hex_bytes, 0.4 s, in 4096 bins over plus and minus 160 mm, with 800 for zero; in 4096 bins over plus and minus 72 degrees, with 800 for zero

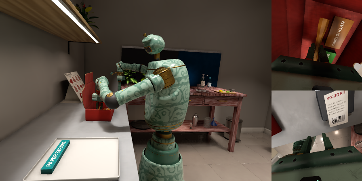R -142 236 1449, -2 100 -1, -3 1 100, 37. L -254 349 1093, -10 99 0, 99 10 4, 16. Base. Camera 384, 1 17 99, 100 -5 0

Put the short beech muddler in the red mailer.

800800800800800800A928008158BC8048037FDE11800800800
